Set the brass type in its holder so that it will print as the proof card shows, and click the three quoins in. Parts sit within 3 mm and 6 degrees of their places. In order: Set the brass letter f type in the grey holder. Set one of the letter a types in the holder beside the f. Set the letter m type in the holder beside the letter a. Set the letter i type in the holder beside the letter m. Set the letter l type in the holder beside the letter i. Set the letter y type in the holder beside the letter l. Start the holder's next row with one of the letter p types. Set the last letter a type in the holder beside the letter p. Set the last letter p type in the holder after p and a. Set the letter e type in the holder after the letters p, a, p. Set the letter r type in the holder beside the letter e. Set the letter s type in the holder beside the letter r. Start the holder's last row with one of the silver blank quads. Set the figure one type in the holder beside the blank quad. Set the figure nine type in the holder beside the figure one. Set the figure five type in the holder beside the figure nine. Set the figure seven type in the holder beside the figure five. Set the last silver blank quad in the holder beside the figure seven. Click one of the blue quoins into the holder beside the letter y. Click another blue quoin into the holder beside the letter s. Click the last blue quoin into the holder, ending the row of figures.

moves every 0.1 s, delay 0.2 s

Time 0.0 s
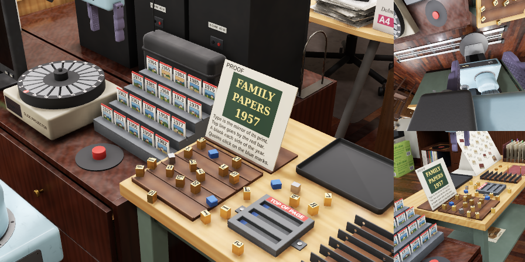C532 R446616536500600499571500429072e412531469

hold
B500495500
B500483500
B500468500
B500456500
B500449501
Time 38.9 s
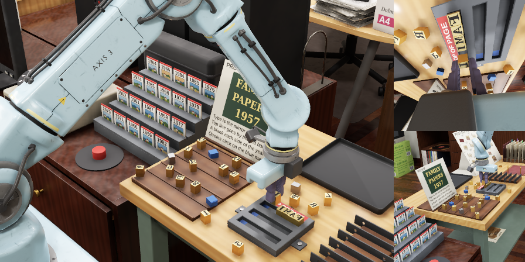C532 R539685483500600500429500430016e487570470

hold
R500501500
R500502499500499500500
R500505499
R500507500
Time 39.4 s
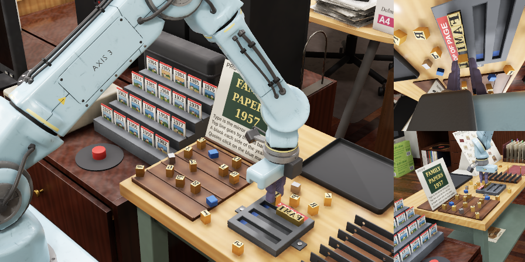C532 R539685482500600500429500430016e488570470

R500509501
R500510500
R501510499
R501508499
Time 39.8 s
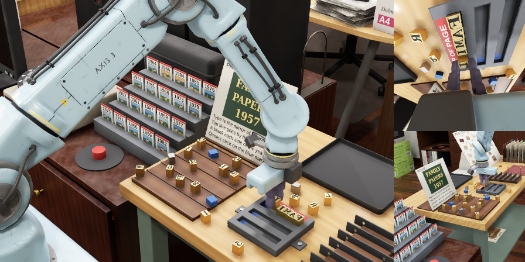C532 R539689482500600500429500429016e489573471

R501505499
R501502499
R501501500
hold
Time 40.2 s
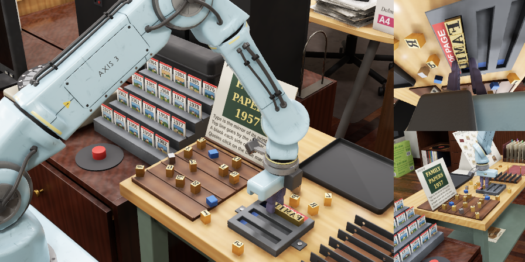C532 R539691482500600500429500429016e491575471

hold
hold
R500501500500500500510
R500501500500500500506
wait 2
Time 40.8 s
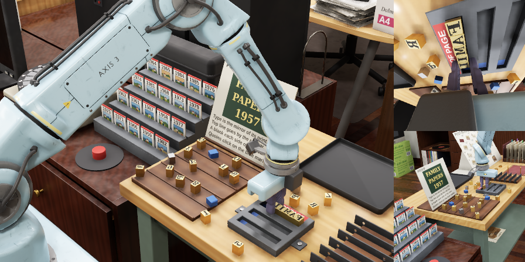C532 R540692482499600500429500429022e491575471

R500498500
R501496500
R500491501
R499485503
R494483508500499500500
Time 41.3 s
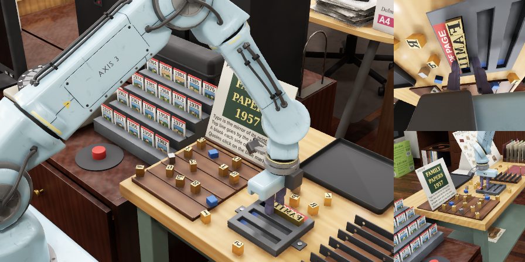C532 R540690482500600500429500429022e490574471

R487486516500497500500
R479491525500495500500
R472496534500494500500
R468499539499494500500
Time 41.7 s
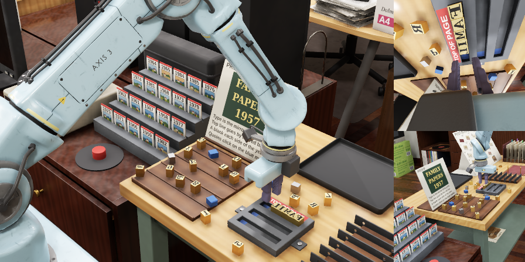C532 R536684487500600500431500427022e484569473

R467500540499493500500
R466500540500493500500
R466500541501493500500
R466500541500493500500
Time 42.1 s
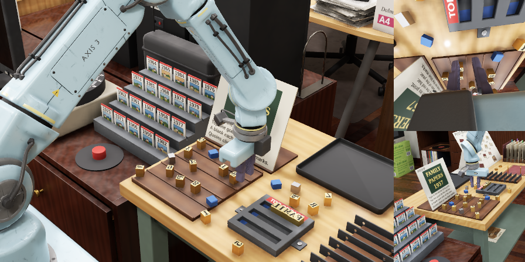C532 R522683503500600499439499421022e473568483

R467501541500493500500
R468502540500493500500
R468503539500493500500
R472503533500494500500
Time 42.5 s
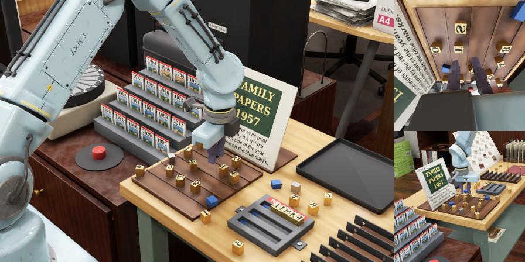C532 R507684521500600500448500415022e462569492

R480504524500496500500
R488503515501498500500
hold
R499500501500499500500
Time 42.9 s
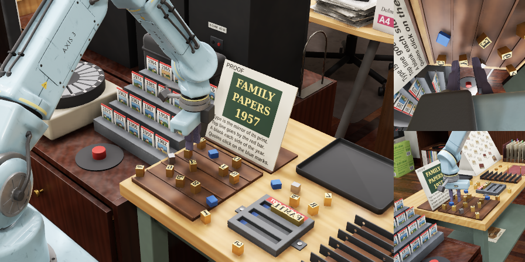C532 R496685534500600500454500411022e456572497

hold
hold
hold
R500503501
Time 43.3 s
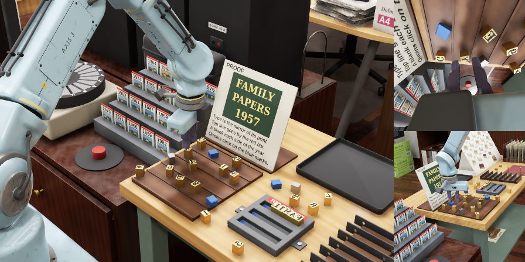C532 R495685534500600500455500411022e456572497

R500506501500501500500
R500511500
R500513499
R500511499
R499507499500500500490
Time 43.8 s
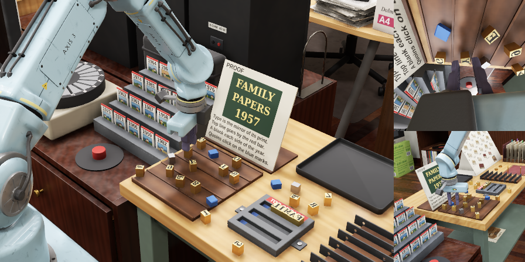C532 R495689535500600500454500411022e457575499

hold
R500501500
hold
hold
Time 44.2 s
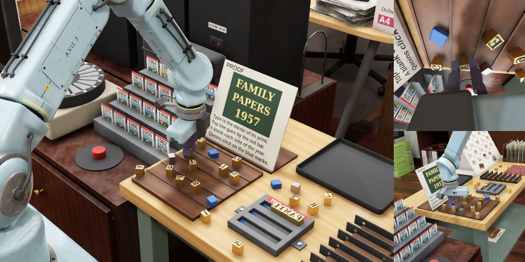C532 R495691534500600500454500411017e457576499

R500498500500500500494e503497496
R500494500e502495495
R501485499500499500500e498490494
R501478498500496500500
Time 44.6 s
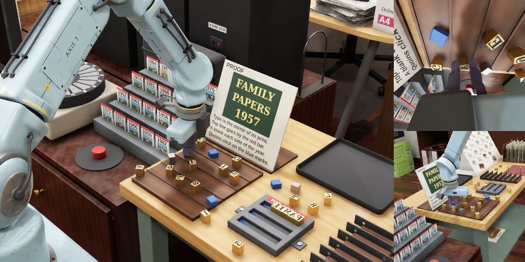C532 R495691534500600500454500411016e458575498

R505478492500487500500
R510484485500477500500
R516491479500466500500
R518496475500458500500
